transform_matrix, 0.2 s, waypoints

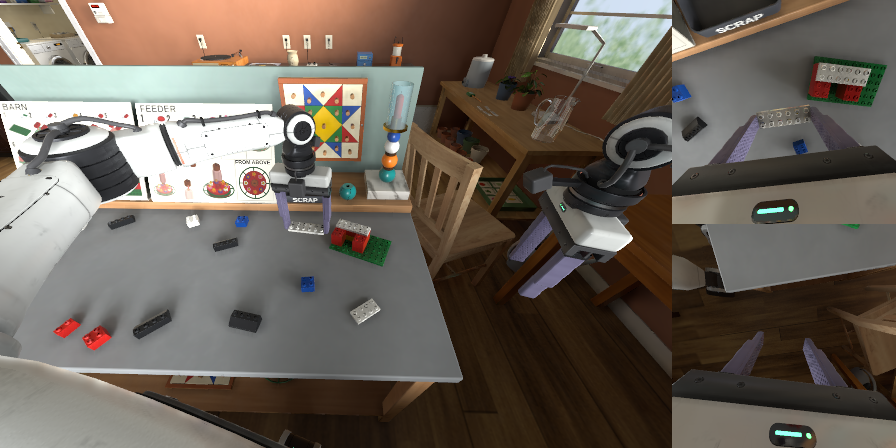R 498 -240 147, 0 0 -100, 100 -2 0, 73. L 546 229 91, -1 0 -100, 14 -99 0, 95. Base. Head 17 44. Camera 149 25 515, 69 21 -69, 30 -95 0
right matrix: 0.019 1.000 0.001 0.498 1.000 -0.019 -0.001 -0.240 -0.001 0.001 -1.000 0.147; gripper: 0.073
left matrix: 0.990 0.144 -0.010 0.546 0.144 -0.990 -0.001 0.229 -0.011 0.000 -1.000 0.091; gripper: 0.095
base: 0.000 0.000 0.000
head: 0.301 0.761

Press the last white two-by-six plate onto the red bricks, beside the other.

right matrix: 0.019 1.000 0.000 0.498 1.000 -0.019 0.000 -0.240 0.000 0.000 -1.000 0.147
left matrix: 1.000 0.005 -0.002 0.568 0.005 -1.000 0.002 0.172 -0.002 -0.002 -1.000 0.091; gripper: 0.085
head: 0.300 0.761
